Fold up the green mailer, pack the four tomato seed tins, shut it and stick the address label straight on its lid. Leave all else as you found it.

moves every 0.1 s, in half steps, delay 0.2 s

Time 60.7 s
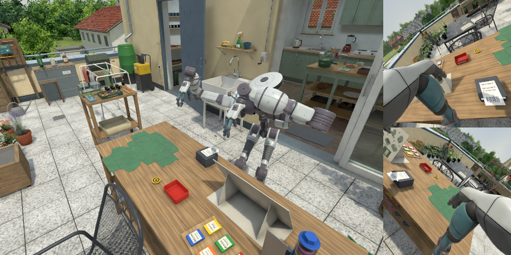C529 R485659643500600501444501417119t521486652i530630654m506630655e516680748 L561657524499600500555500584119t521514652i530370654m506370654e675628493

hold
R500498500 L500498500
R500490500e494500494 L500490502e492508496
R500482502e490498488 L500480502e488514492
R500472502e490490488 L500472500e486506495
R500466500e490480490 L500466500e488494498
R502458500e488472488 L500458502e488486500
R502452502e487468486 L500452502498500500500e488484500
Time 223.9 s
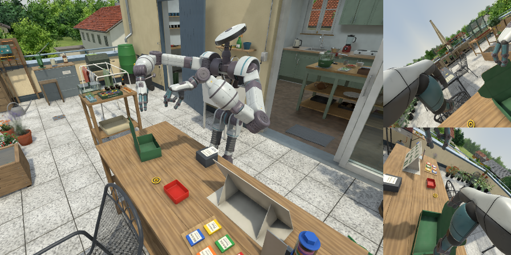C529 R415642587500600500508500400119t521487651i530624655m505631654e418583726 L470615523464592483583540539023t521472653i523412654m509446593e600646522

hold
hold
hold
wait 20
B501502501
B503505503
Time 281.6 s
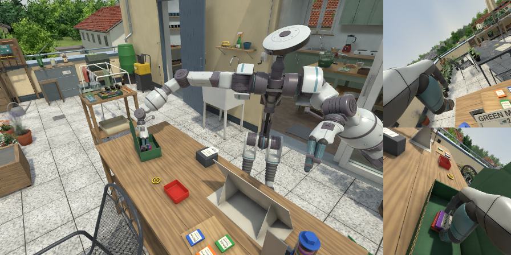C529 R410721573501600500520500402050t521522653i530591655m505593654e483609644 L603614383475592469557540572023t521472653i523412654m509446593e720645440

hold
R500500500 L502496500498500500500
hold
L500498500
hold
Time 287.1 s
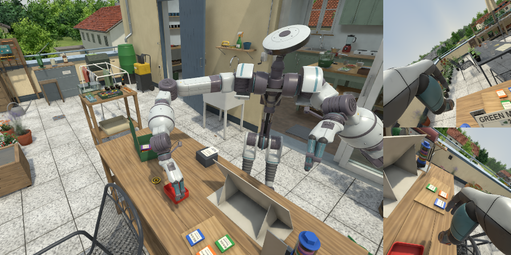C529 R483691422501600500543500410065t521515653i530600655m505601654e464604550 L602614383475591468557541572023t521472653i523412654m509446593e720645440

R548514400500496500500e534510397
R548514400498496500500e538514398
R546516400498494500500e544518400
R546516400498494502500
R546512400498496502500
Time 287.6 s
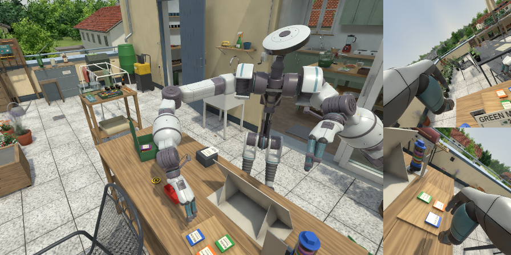C529 R495694396501600500548500412065t521515653i530600655m505601654e473607523 L602614383475591468557541572023t521472653i523412654m509446593e720645439

R548514400498496502500
R546516402498496500500
R533512433
R515506473
R498498498498500502500
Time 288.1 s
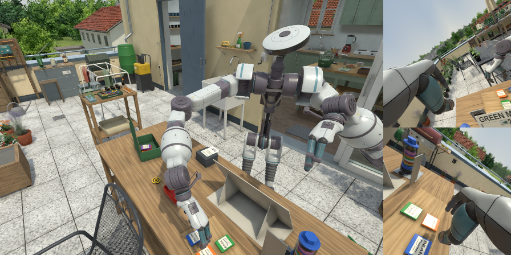C529 R507697372501600500551500414065t521515653i530600655m505601654e487613502 L602613383475591468557541572023t521472653i523412654m509446593e720645439

hold
R498502504i500501500
R506528504500498500500t500498500i500502500m501502500e502506498
R516560507500496502500i500502500
R520580509500496502500
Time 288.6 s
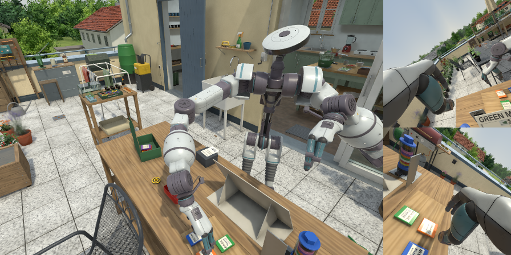C529 R508698369501600499552499414065t521515653i530601655m505601654e490615499 L602613383475591468557541571023t521472653i523412654m509446593e720645439

R518582511500496500500m500501500
R510578510
R508580506500498500500e522542491
R504566502e522532489
R502544500
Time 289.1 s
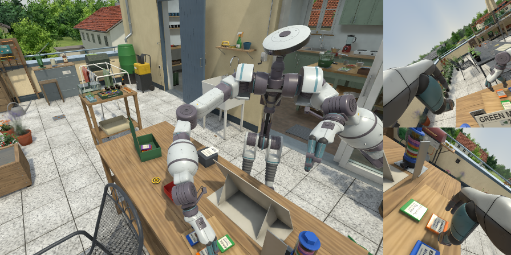C529 R513718372500600500554500416069t521513653i530602655m506603654e494626497 L602613383475591468557541571023t521472653i523412654m509446593e720645439

R500522498
R500514500
R500508502
hold
hold
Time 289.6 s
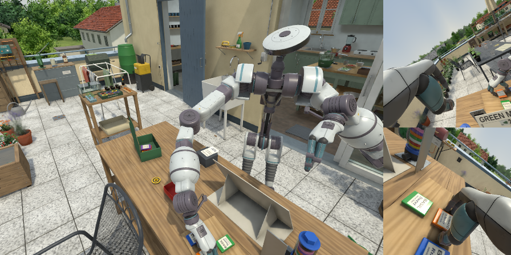C529 R513727372500600500555500416069t521513653i530602655m506603654e497630496 L602613383475591468557541572023t521472653i523412654m509446593e720645439

hold
Rt501501500i500499500m500499500
Rt500505500i500496500m500496500
Rt500508500i500492500m500492500
Rt500511500i500489500m500490500
Rt501512500i500494500m500494500
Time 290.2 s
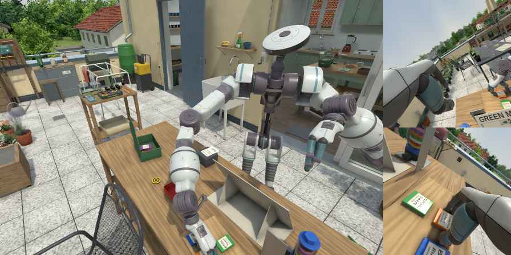C529 R513727372500600500555500416063t521515653i530599655m506599654e497630496 L602614383475591468557541572023t521472653i523412654m509446593e720645439

Ri500495500m500495500
Rt501500500i500498500m500499500
Rt501505499i500495499m500498499
Rt501511498i500492498m500496498
Rt501514498i500491499m500496499
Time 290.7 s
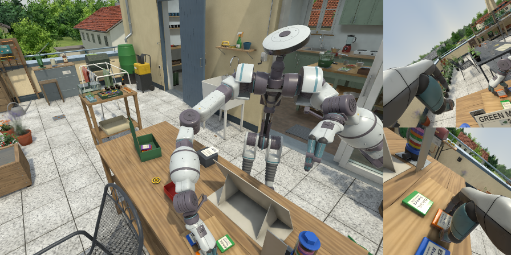C529 R513726372500600500555500416052t521520654i530592655m506593655e497630496 L603613383475591468557541572023t521472653i523412654m509446593e720645439

Rt501516498i500491499m500495500
hold
Rm500495499
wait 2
R500458500
R498412504
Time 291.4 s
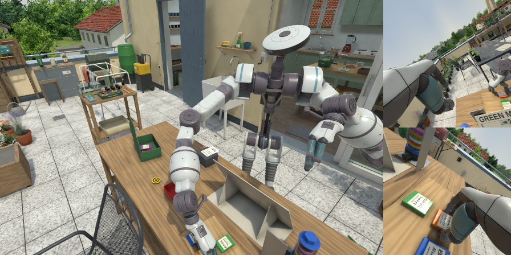C529 R513727372500600500555500416050t521520653i530591655m506591654e497630496 L603613383475591468557541571023t521472653i523412654m509446593e720645439

R491384514e451424532
R483396537500502500500e448426544
R470424563500504500500e439442566
R457444580500504498500e433454585
R448464594502504498500
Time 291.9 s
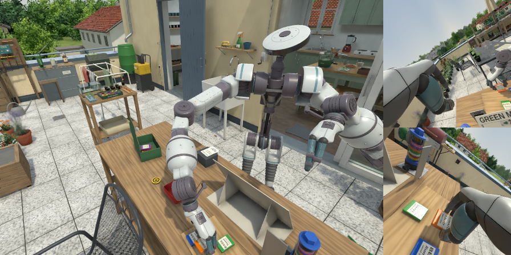C529 R511705377499600499554500416050t521521653i530591655m506591654e484614506 L603613383475591468557541572023t521472653i523412654m509446593e720645439

R448474598502506498500
R446472598
R448474598502506498500
R448476600502506498500e462476600
R448478600502506500500
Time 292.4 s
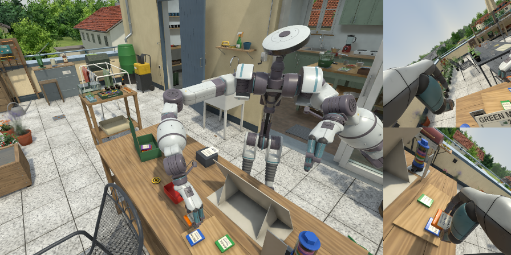C529 R497696400499600499550499413050t521521653i530591655m506591654e469607532 L602613383475591468557541571023t521472653i523412654m509446593e720645439

R448480598502504500500
R448488600502504498500
R448490600502506498500
R446492600
R448500600500504500500e492490598
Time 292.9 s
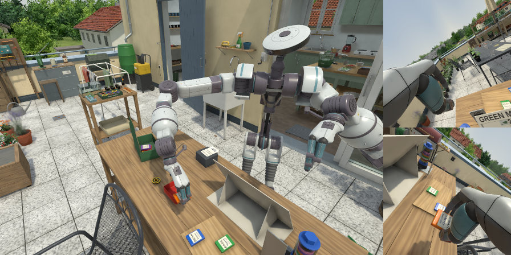C529 R485691424499600499546500411050t521521653i530591655m506591654e463603554 L603614383475591468557541572023t521472653i523412654m509446593e720645439

R448504600500506500500e496490596
R450504600502506500500e502492594
R448504600502506500500
R448502598
R450510602502504498500
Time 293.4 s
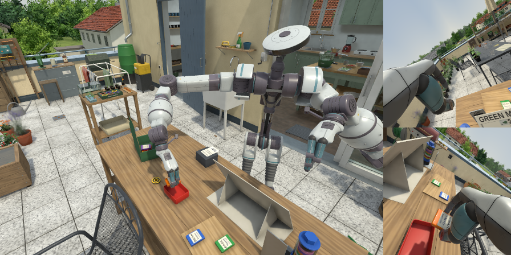C529 R470690453499600499541500409050t521521653i530591655m506591654e461601586 L602613383475591468557541571023t521472653i523412654m509446593e720644440

R448504600502506498500
R448502600500506500500
R450504600500506500500
R450504600502506500500
R448504600502506500500e525496575
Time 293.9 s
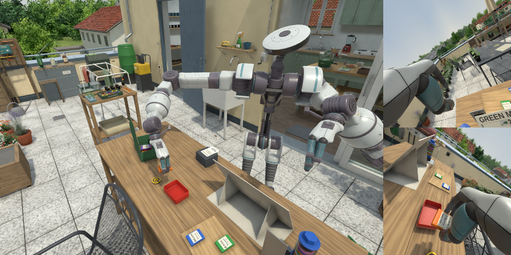C529 R456691479499600499537499407050t521521653i530591655m506591654e466599609 L602613383475591468557541571023t521472653i523412654m509446593e720645440

R448506600
R448506598500504500500
R448502598500506500500
R450504600502506500500
R450504602502506500500
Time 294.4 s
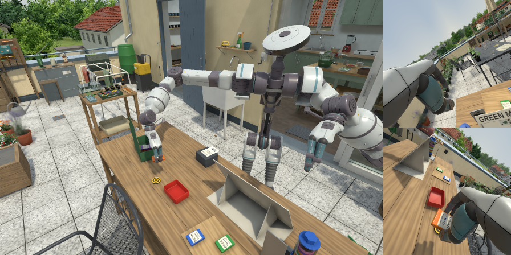C529 R442692505499600499532499405050t521521653i530591655m506591654e473598627 L602613383475591468557541571023t521472653i523412654m509446593e720645439

R450504600e530504553
R448504600500506498500
R448506598500506498500
R448506600502506500500
R448504598502506502500
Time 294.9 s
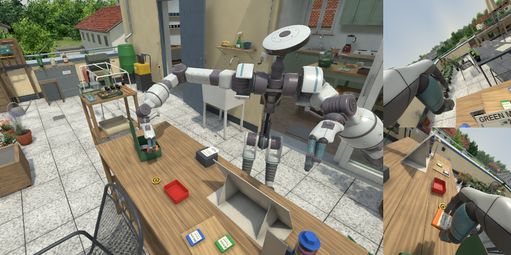C529 R430693529500600499528499404050t521521653i530591655m506591654e479598639 L603613383475591468557541571023t521472653i523412654m509446593e720645439

R450504600502506500500
R450504600500506500500
R450508598
R450526594502504500500
R455548584502504500500
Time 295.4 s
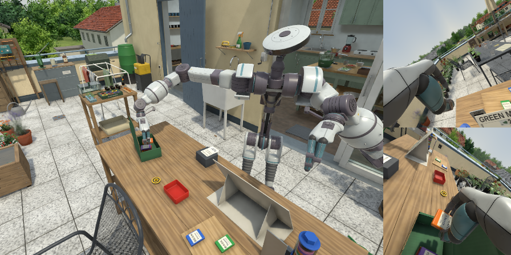C529 R415694557500600499522499403050t521521653i530591655m506591654e486599649 L603613383475591468557541571023t521472653i523412654m509446593e720645439

R470576553502504500500
R485592525
R494578506
R498550502
R502526498
